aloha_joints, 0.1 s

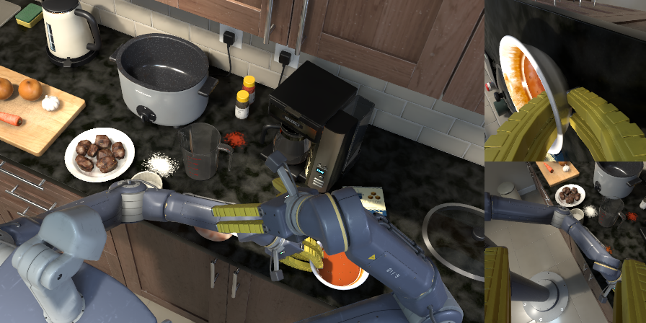R joints 93 48 -17 129 -93 118 2, 320 -194 523, 24 71 -66, 87 -46 -18, 110. L joints 56 -3 -76 89 -155 61 -90, 533 -329 30, 26 -74 -63, -21 59 -78, 5. Camera -181 -391 1365, 55 24 -80, 45 -89 5
[0.978, -0.059, -1.335, 1.547, -2.701, 1.073, -1.574, 0.05, 1.615, 0.844, -0.299, 2.256, -1.628, 2.062, 0.031, 1.00]

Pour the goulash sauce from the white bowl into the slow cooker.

[0.978, -0.058, -1.335, 1.547, -2.701, 1.074, -1.574, 0.00, 1.615, 0.844, -0.299, 2.256, -1.628, 2.062, 0.031, 1.00]
